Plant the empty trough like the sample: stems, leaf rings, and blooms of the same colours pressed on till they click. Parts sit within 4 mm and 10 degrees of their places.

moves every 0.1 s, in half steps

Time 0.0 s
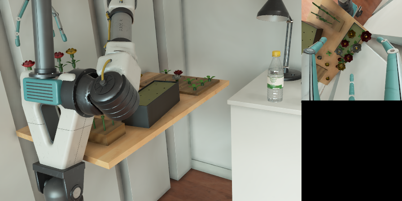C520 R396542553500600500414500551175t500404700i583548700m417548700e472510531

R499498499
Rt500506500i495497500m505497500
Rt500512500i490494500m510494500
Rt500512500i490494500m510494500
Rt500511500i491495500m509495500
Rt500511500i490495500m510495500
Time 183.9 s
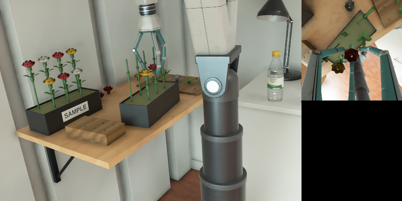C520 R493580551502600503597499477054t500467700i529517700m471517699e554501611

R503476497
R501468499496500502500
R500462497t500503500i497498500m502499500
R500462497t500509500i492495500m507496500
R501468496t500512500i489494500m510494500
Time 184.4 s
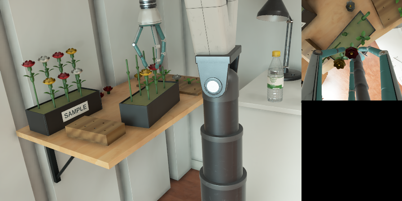C520 R493574551500600500597500477047t500470700i526515700m473516699e557499611

Rt500512500i489494500m510494500
Rt500506500i495497500m504498500
Rt500504500i497498500m504498500
R500496497t500502499i498498499m502499500
hold
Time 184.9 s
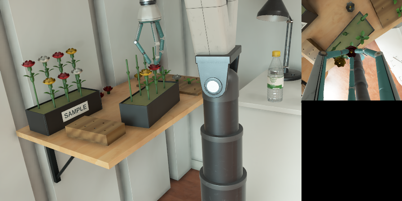C520 R493572551500600500597500477022t500483699i515508699m484510699e557498611

Ri499500500m499500500
Rt500499500m501499500
Rt500499501
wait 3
R501502496
R500506497500500503500
R501512496
R501516496
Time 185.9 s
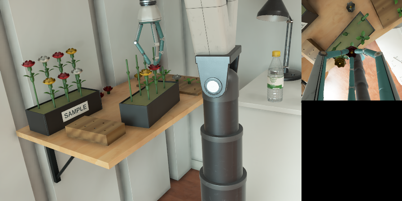C520 R493573551500600500597500477022t500482700i515509700m485509699e557499611

R501520496
R500524497
R501526499m501500501
R503528500m501500500
Rt500503499i497498499
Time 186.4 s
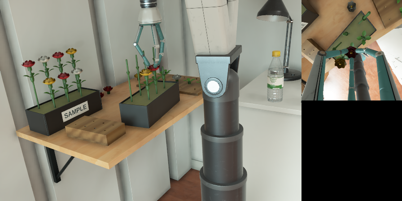C520 R492574551498600500597502477029t500480700i518511700m481510700e557499611

R504522498500500497500
R506516500m504497499
R504508498
R504498498
R504488498t500502500i497497499m504497499
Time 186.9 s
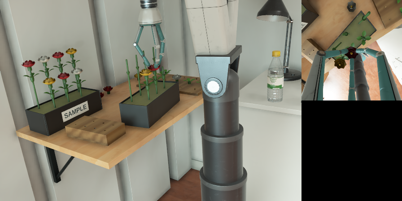C520 R493574551498600500597502477031t500480699i518512700m480512700e558499611

R503482497t500501500i499499500m501499500
R503480497t500498500i501501500m498501500
R501484496t500497500i503502500m496502500
Rt500491500i508504500m493504500
Rt500487501i511506500m490506500
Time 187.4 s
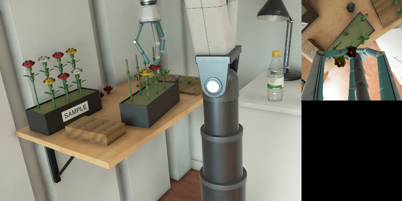C520 R493572551499600500597501477036t500477699i520512699m478513700e557499611

Rm492504500
hold
Rt500498500
hold
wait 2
R500502497
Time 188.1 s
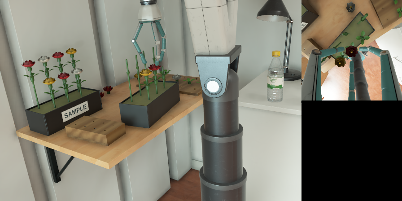C520 R493572551499600500597501477056t500466700i529517699m470517700e557499611

R500508497
R501516496
R501524496e511500500
R501524496
R500518497
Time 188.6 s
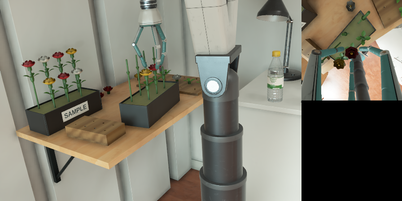C520 R493576551500600500597500477056t500466700i529517699m470517700e557499611

R500510497
hold
hold
Rt500503500i498498500m503499500
Rt500505500i496497500m505498500
Rt500505500
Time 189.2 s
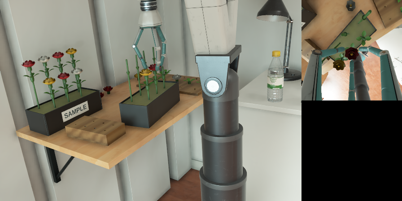C520 R493577551500600500597500477051t500468700i528516699m472516700e557499611

Rt500505500i496498500m504497500
Rt500505500i496498500m504497500
Rt500505500i496498500m504497500
Rt500502499i497498499m503498499
Rt500503498i496497498m505497498
hold
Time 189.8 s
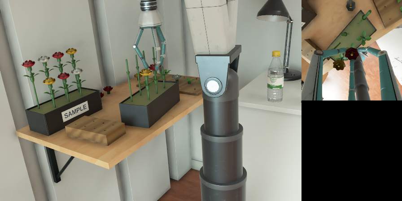C520 R493577551499600500597500477043t500472699i524514699m476514699e557499611

Rt500504499i496498499
hold
R503498497501494499500
R503498497501490499500
R500498497500486500500
R500498497500484500500
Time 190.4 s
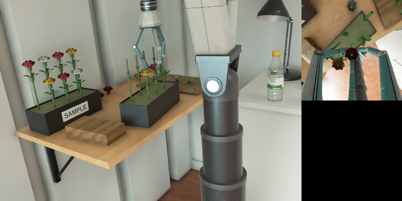C520 R493577551500600500598500482043t500473699i524514699m476515699e557499611

hold
R501498496500492500500t500502500i497498500m503497500
Rt500501500i499499500m501499500
Rt500499500i501500500m499500500
hold
hold
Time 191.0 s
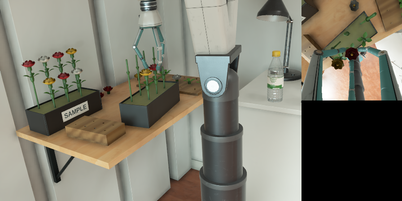C520 R493577551500600500599500486045t500471699i525514699m475515700e557499611

hold
Rt500498500i502502500m498501500
Rt500496500i504503500m496502500
Ri503502500
Rt500497500i502501500
hold
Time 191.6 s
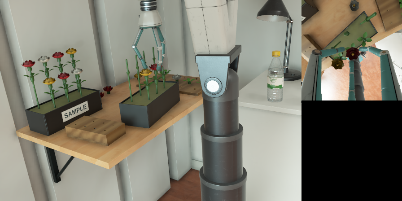C520 R493577551500600500599500486054t500467699i529517699m471517700e557499611

hold
Rt500499500i501500500
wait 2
Ri499500500m501499500
R500498497t500503500i495497499m505497499
Rt500502500i498499500m502499500
Ri498499500m502499500
Rt500503500i496498500m504498500
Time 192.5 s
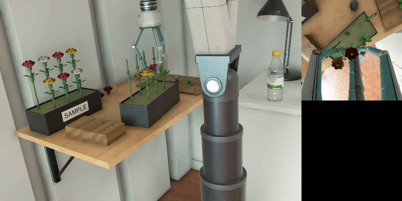C520 R493577551500600500599500486049t500468699i527515699m474515699e557499611

Rt500501500i499499500m501499500
Rt500503499i496498499m504498499
Rt500500501i502501500m498501500
hold
Rt500500501i502501501
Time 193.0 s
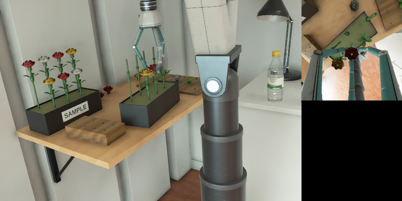C520 R493577551500600500599500486048t500469700i527515700m474515699e557499611

R500498497
hold
hold
Rt500496499i503502499m496502500
hold
Rt500497500i503502500
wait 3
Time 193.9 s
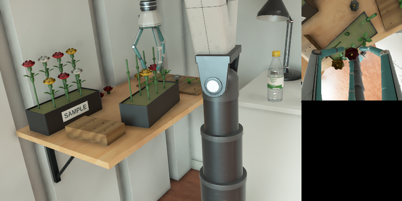C520 R493577551500600500599500486056t500466700i530518700m470517699e557499611

R501486496
R501470496
R500444497500502500500
R499418501500504500500t500499500m499501500
R493394519500510500500
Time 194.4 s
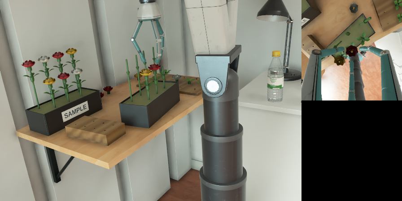C520 R493568552500600500599500485057t500465700i530518700m470517699e557497611

R487382540500512500500
R476394571500516500500
R468420597500516500500
R461464618500516500500
R459506627501516499500
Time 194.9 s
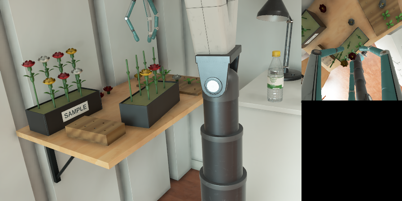C520 R487553568500600499597500475057t500465700i530518700m469518699e562493611

R460548622501518499500
R464578612503518500500
R469602598501518501500e521518498
R475618584501516501500
R479630568501516501500
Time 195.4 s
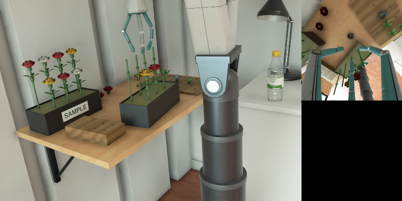C520 R480570589501600499593499464057t500465700i530518700m469518699e566496611

R483636556501518501500
R488642541503518500500
R491644530501518501500
R495640520501516501500
R497630511501514501500
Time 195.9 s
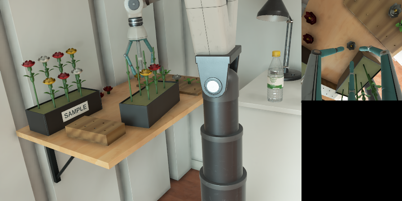C520 R478597597501600499588499453057t500465700i530518700m469518699e563503611

R499602507503512503500e483528498
R500574500501508501500e487516499
R501540499
hold
hold
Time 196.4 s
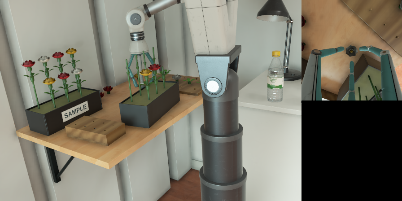C520 R478610598500600500586500449057t500465700i530518700m469518699e560506611

hold
hold
R500506494
R500516494
R500532494501500501500
R500540494
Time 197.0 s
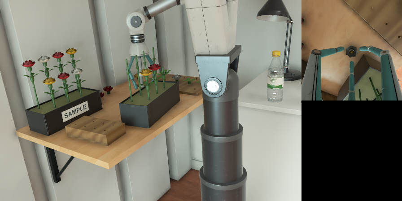C520 R478613597500600500586500450057t500465700i530518700m469518699e560507611

R501540496
R500532497t500503500i498498500m502499500
R500524497t500509500i493496500m507496500
R501520496t500511500i491494500m510494500
R501516496t500502500i498499500m502499500
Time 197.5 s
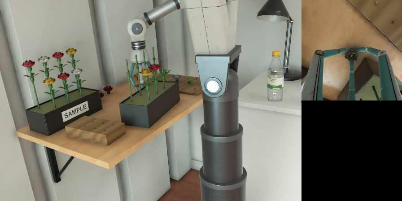C520 R478619597500600500586500449039t500475700i523513700m477513699e558510610

R500512497t500502500i499500500m500500501
Ri499500500m500500501
Rt500504499i497498499m503498499
Rt500502500i498499500m502499500
Rt500502500i498499500m502498500
Rt500501500m501499500
Rt500501500m502499500
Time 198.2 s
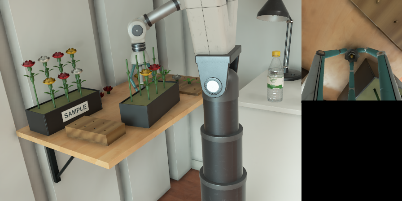C520 R478621597499600500586501449034t500477699i520512699m479512700e558510610

Rt500499500
Rt500499500
hold
R501486499
R501470499
R500440497
R501412496
R501382496
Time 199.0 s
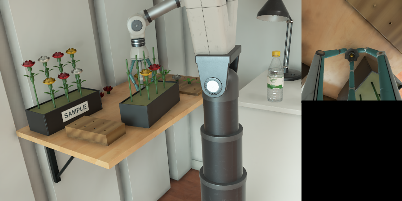C520 R477614597499600500586501450034t500476699i520512699m480512700e560508610

R501362496
R503348491500498500500
R507344487500494497500
R514344474500490497500
R522348463500488497500e527458501
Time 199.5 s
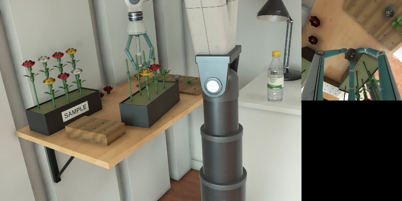C520 R478586596499600500587501451035t500476699i520512699m480512700e565501611

R533354446500488500500
R541362431500488500500
R551374416500488500500
R556388404499488499500
R564414393500488497500
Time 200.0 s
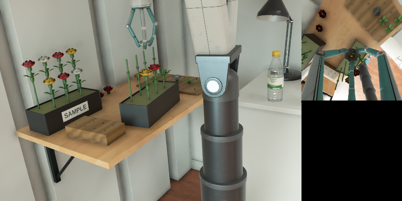C520 R486560583499600501591501459035t500476699i520512699m480512700e570494610

R570444384500488497500
R568492388500488497500
R560538400499488499500
R545580424499488499500
R530600448499490499500
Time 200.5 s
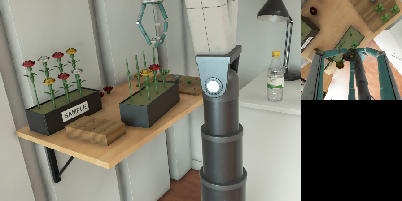C520 R497559564499600501594501466035t500476699i520512699m480512700e571494610

R519594468499492499500
R511572483
R505542491499496501500
R503520494
hold
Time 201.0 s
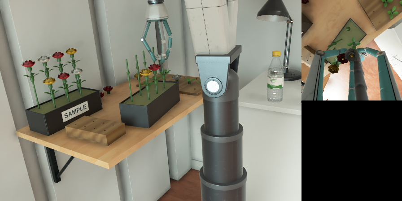C520 R500573560500600500595500470035t500476699i520512699m480512700e572498610

hold
hold
hold
R501500501501500499500
R502500507
R503504514503500500500
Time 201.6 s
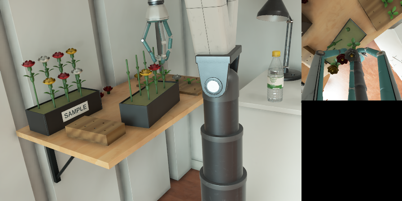C520 R500573561500600500595500470035t500476699i520512699m480512700e572498610

R503506520504500498500
R505508521
R505508518504500498500
R502510513
R502510507503500500500
